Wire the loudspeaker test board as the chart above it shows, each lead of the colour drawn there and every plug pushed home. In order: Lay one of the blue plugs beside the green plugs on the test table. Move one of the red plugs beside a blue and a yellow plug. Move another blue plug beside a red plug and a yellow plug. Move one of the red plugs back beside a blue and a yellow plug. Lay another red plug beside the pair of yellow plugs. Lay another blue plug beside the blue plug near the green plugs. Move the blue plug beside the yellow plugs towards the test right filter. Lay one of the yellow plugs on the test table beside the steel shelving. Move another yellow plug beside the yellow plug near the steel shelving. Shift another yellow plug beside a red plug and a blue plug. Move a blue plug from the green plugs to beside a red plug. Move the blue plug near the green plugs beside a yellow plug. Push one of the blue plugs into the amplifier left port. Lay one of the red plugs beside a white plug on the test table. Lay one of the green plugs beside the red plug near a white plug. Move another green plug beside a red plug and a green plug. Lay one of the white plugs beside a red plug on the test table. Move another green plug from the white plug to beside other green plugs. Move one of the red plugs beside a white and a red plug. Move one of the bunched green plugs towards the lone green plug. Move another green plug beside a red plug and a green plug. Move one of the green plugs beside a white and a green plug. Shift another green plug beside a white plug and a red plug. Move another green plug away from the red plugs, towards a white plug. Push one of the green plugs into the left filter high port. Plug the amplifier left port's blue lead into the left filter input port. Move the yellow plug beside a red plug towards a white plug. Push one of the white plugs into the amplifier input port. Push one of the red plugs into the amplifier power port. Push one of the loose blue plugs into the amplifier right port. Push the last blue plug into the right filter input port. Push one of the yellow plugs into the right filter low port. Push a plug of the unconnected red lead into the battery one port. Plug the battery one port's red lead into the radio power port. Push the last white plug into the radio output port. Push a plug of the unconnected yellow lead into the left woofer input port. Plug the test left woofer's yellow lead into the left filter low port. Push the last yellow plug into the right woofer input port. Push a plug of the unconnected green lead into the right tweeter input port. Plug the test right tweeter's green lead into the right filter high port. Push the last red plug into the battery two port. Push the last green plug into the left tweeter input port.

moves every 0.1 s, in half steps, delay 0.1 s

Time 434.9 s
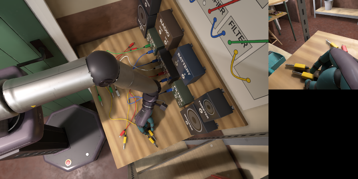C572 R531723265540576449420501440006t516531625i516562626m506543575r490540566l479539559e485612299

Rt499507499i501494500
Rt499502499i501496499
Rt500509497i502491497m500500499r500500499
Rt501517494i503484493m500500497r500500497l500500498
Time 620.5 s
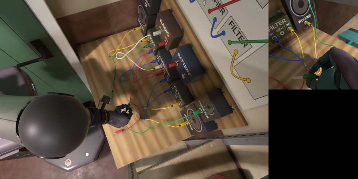C572 R504696289533572561577517438002t514534624i517557625m507545562r490543556l478542551e476572257

R547474510502552509500t500512496i501489496
R551476511503552507500t501513495i502486495
R559480512503552507500t501516495i502484494
R571484513501552506500t501513496i502486495
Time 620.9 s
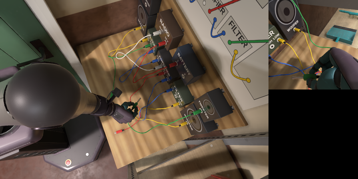C572 R512692290545573551556521420002t514534624i516558625m507545562r490543556l478542551e473566266

R586490518503550507500t502515495i503484494
R598498522503544507500t502518494i503483493
R607508526503534505500t502520493i503481492
R608518529501524504500t503522492i504479491
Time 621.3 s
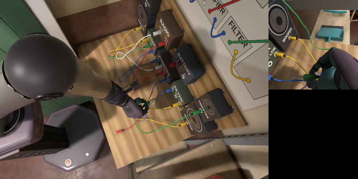C572 R526691292554574539533523409002t514535624i516557625m507545562r490543556l478542551e471564277

R599526527502516502500t502520493i503481493
R583528523t502517494i503483494
R558526518t502519493i503481492
R537520510t502517494i503482493
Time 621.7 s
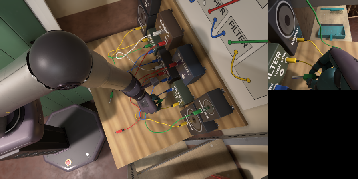C572 R542695296556575534525525406001t514535624i516557626m507545562r490543556l478542551e475570283

Rt501511497i502489496
R508504502t501510497i502490497
hold
hold
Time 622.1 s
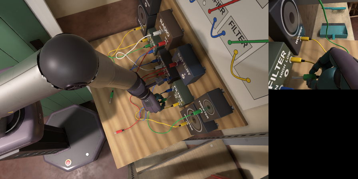C572 R545697298557575534524525406002t514534624i516558626m507545562r490543556l478542551e477574285

hold
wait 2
R499498496
hold
hold
